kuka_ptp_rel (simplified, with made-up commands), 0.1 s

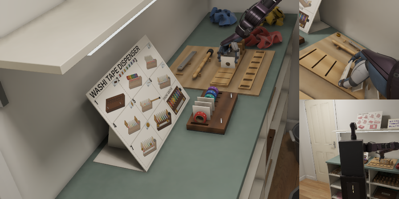R joints 87 75 -114 115 38 -42 89, 478 -293 56, 8 24 -97, 95 -30 0, 37, tips 13 4 105, 13 72 105, 6 37 57, -8 34 52, -18 33 46. Torso joints 662. Base. Camera 530 1129 785, 18 -83 -53, -98 -12 -14

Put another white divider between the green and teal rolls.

PTP_REL {A1 0.78, A2 0.42, A3 0.27, A4 0.52, A5 1.19, A6 -0.63, A7 -1.01}
GRIP(22.3)
